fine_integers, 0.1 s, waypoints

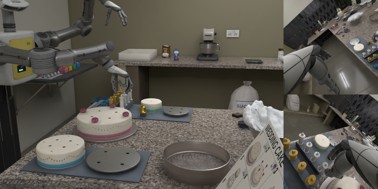R 690 6 141, 0 0 -100, 94 34 0, 40, tips 14 22 134, 26 79 135, 7 79 136, -11 44 71. L 532 415 476, 0 0 -100, -100 0 0, 104, tips 9 10 133, 25 -112 135, 6 -113 135, -11 -113 131. Base. Camera 1167 -1494 547, -23 94 -26, 97 23 -1
68988,572,14094,-18056,-25700,42,4002,1393,2244,13426,2580,7871,13544,688,7861,13574,-1082,4351,7131,53159,41492,47570,22196,-22190,-4,10370,877,991,13309,2490,-11246,13485,646,-11257,13531,-1139,-11328,13127,0,0,0

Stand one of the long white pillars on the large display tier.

68941,562,10947,-18030,-25678,62,4060,1406,2288,13428,2581,7906,13546,688,7821,13480,-1080,4351,7140,53187,41476,47564,22204,-22199,-4,10370,877,990,13309,2490,-11246,13485,646,-11256,13531,-1139,-11328,13127,-71,16,4
